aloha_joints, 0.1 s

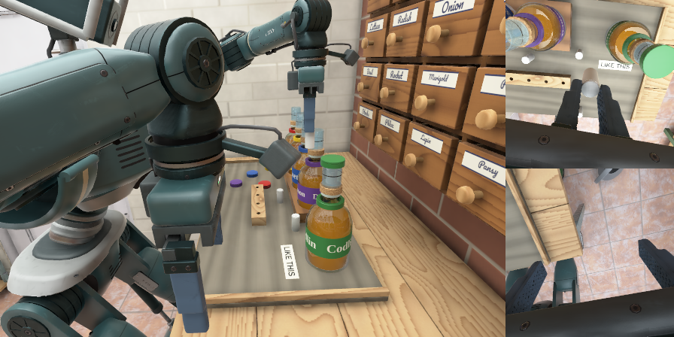R joints 118 80 -95 130 -72 104 -129, 310 -318 234, 0 0 -100, 0 -100 0, 110. L joints 116 14 -95 74 -67 97 -127, 487 31 302, 1 0 -100, -14 -99 0, 20. Torso joints 336. Base. Camera 371 -546 443, -2 93 -38, 100 0 -5
[2.019, 0.237, -1.660, 1.296, -1.161, 1.697, -2.210, 0.18, 2.062, 1.405, -1.666, 2.261, -1.254, 1.816, -2.250, 1.00, 0.336, 0.000, 0.000, 0.000]

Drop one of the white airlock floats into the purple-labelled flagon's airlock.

[2.039, 0.316, -1.665, 1.259, -1.168, 1.751, -2.317, 0.17, 2.063, 1.404, -1.666, 2.260, -1.253, 1.817, -2.250, 1.00, 0.336, 0.000, 0.000, 0.000]
